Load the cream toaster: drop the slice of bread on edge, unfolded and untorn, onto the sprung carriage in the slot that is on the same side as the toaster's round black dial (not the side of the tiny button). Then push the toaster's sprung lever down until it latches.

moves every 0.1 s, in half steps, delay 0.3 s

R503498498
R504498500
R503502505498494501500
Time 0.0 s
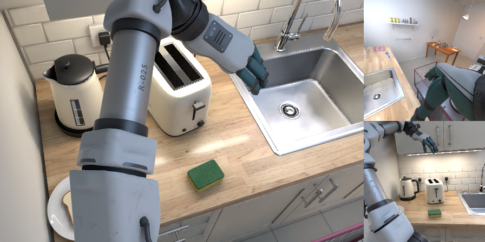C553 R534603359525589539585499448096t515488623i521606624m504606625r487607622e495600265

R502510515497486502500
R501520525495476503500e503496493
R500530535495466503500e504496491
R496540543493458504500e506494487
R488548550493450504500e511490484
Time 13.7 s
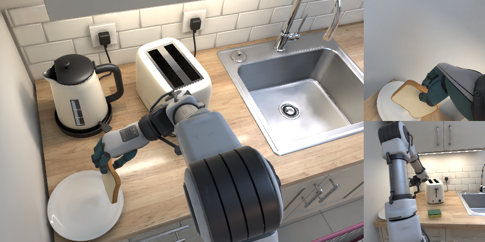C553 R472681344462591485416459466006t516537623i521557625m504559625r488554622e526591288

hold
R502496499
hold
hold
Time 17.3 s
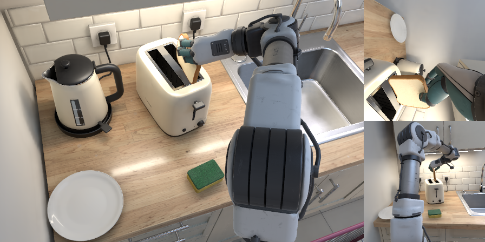C553 R521642414455554572415499448006t516537623i521557625m504559625r488554622e539596306

R491498520503500501500
R496498509
hold
hold
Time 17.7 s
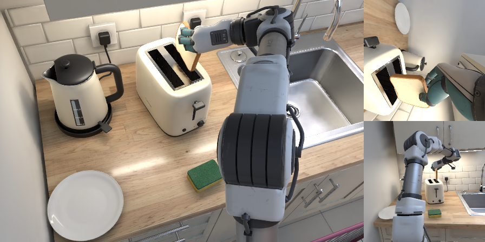C553 R519643424456551574414501448006t516537623i521557625m504559625r488554622e538600312

hold
hold
hold
hold
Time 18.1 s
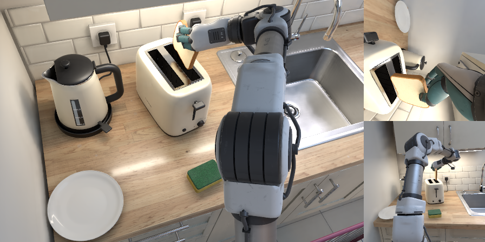C553 R518643425455550574415500448006t516537623i521557625m504559625r488554622e538600312

hold
hold
hold
hold
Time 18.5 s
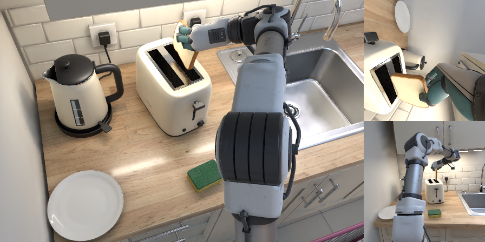C553 R518643424455550574415500448006t516537623i521557625m504559625r488554622e538600312

hold
hold
hold
hold
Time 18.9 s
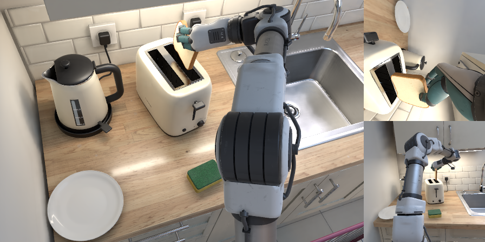C553 R518643424455550574415500448006t516537623i521557625m504559625r488554622e538600312

hold
hold
hold
R503498501
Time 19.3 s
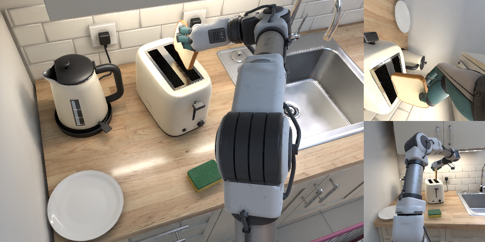C553 R518643424455550574415500448006t516537623i521557625m504559625r488554622e538600312

R506504501500498500500
R507510503500494500500
R508518505500492500500
R508524505499490503500
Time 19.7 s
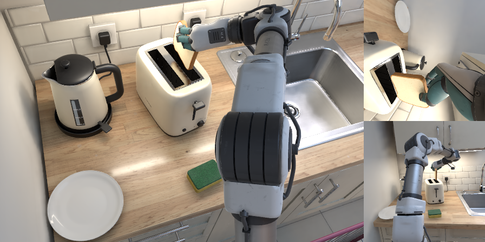C553 R518643425455550574415500448006t516537623i521557625m504559625r488554622e538601313

R507530503498492501500
R506536501497496499500
R502542499496498498500
R502546499495498496500
